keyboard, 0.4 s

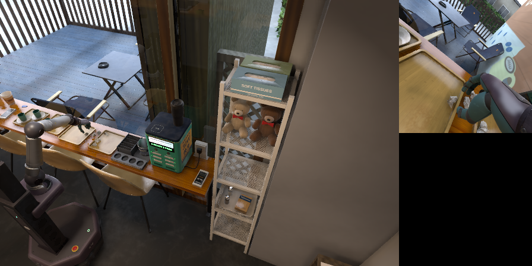R -918 1404 1534, 0 100 0, 35 0 94, 37, tips 15 21 124, 23 73 125, 6 74 125, -10 40 66, -22 39 59. Base. Camera 1474, 0 68 73, 100 0 0

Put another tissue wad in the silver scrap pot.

> a7 f36 w3 q4 x7 thumb 0 3 0 index 0 -2 0 middle 0 -1 0 ring 0 0 -1
